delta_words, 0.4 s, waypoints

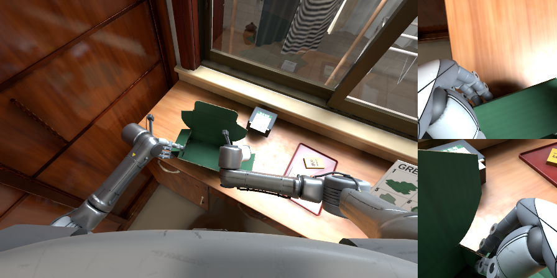R 113 767 411, -30 84 45, 95 25 18, 0, tips 17 42 133, 24 56 135, 6 55 134, -11 53 131. L -145 732 401, 81 57 14, 59 -79 -16, 67, tips 12 -9 134, 25 -92 135, 7 -93 135, -11 -94 131. Base. Head 2 58. Camera 816, 0 85 53, 100 0 0

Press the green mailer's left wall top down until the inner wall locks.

R down 5 tipaway 1t502540478i495475487m500493496r501492497 L right 0 close 1t500500500i500500500m500501499r500501500 B500500500
